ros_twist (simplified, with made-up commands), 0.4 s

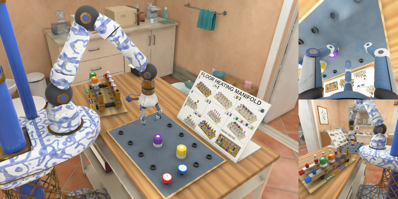R 410 -158 121, 0 2 -100, 85 53 1, 57, tips 0 -37 147, 32 18 147, -32 18 146. Base. Camera -97 -944 801, 47 71 -52, 84 -54 1

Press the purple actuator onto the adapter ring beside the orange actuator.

twist: {linear: {x: 0.020, y: -0.166, z: -0.062}, angular: {x: 0.00, y: 0.00, z: -0.24}}
gripper: {position: 0.058}
thumb: {thumb_x: 0.000, thumb_y: 0.000, thumb_z: 0.000}
index: {index_x: 0.000, index_y: 0.000, index_z: 0.000}
middle: {middle_x: 0.000, middle_y: 0.000, middle_z: 0.000}
cmd_vel: {linear: {x: 0.000, y: 0.000}, angular: {z: 0.000}}
